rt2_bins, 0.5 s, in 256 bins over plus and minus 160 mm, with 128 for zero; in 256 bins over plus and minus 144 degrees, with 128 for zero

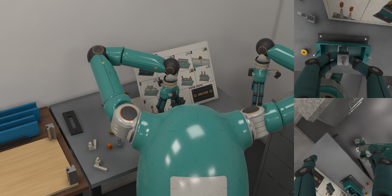R 336 -313 187, -1 0 -100, -98 18 1, 126, tips 0 -75 146, 12 74 147, -12 74 147. L 339 58 101, 0 0 -100, 47 -88 0, 22, tips 0 20 144, 12 -19 146, -12 -19 146. Base. Camera -916 174 1060, 82 -1 -57, -2 -100 0

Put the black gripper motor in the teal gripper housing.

0 128 128 128 128 128 128 0 128 128 128 128 128 128 128 128 128 127 129 111 128 128 128 241 128 128 128 128 128 128 128 128 128 128 128 128
